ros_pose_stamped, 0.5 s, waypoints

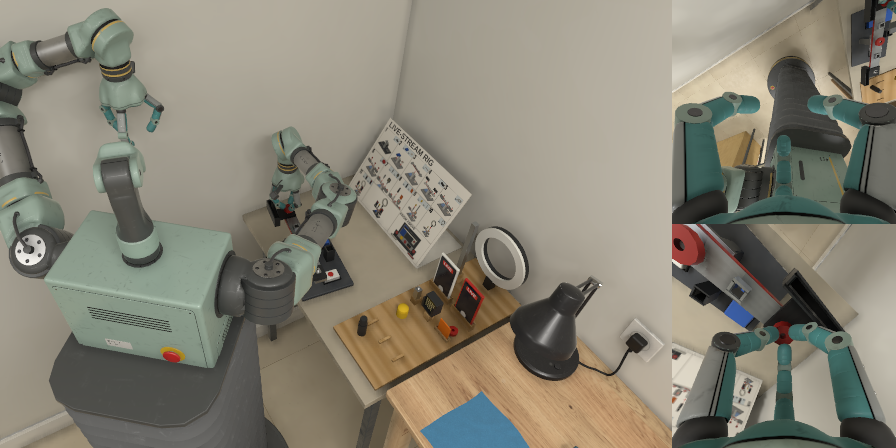R 614 -121 168, 0 0 -100, 68 74 0, 15, tips 0 -15 145, 15 6 145, -13 8 145. L 364 172 571, -1 0 -100, 69 -72 -1, 59, tips 0 38 139, 32 -19 139, -32 -19 139. Base. Camera -520 -392 1340, 68 7 -73, 17 -98 6
right_pose: {position: {x: 0.6142, y: -0.1210, z: 0.1680}, orientation: {x: -0.364, y: -0.932, z: 0.000, w: 0.000}}
right_gripper: {position: 0.0154}
right_thumb: {thumb_x: 0.0000, thumb_y: -0.0154, thumb_z: 0.1447}
right_index: {index_x: 0.0148, index_y: 0.0065, index_z: 0.1452}
right_middle: {middle_x: -0.0130, middle_y: 0.0084, middle_z: 0.1451}
left_pose: {position: {x: 0.3638, y: 0.1717, z: 0.5708}, orientation: {x: -0.928, y: -0.372, z: 0.006, w: 0.001}}
left_gripper: {position: 0.0590}
left_thumb: {thumb_x: 0.0000, thumb_y: 0.0376, thumb_z: 0.1394}
left_index: {index_x: 0.0322, index_y: -0.0193, index_z: 0.1386}
left_middle: {middle_x: -0.0322, middle_y: -0.0190, middle_z: 0.1394}
base: {forward: 0.0000, left: 0.0000, turn_left: 0.000}

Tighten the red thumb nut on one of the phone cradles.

right_pose: {position: {x: 0.6136, y: -0.1214, z: 0.1656}, orientation: {x: -0.428, y: -0.904, z: 0.001, w: 0.001}}
right_gripper: {position: 0.0204}
right_thumb: {thumb_x: 0.0000, thumb_y: -0.0204, thumb_z: 0.1462}
right_index: {index_x: 0.0167, index_y: 0.0100, index_z: 0.1458}
right_middle: {middle_x: -0.0171, middle_y: 0.0099, middle_z: 0.1456}
left_pose: {position: {x: 0.3639, y: 0.1715, z: 0.5709}, orientation: {x: -0.928, y: -0.372, z: 0.005, w: 0.001}}
left_gripper: {position: 0.0593}
left_thumb: {thumb_x: 0.0000, thumb_y: 0.0377, thumb_z: 0.1396}
left_index: {index_x: 0.0325, index_y: -0.0194, index_z: 0.1387}
left_middle: {middle_x: -0.0320, middle_y: -0.0192, middle_z: 0.1395}
base: {forward: 0.0000, left: -0.0001, turn_left: 0.000}
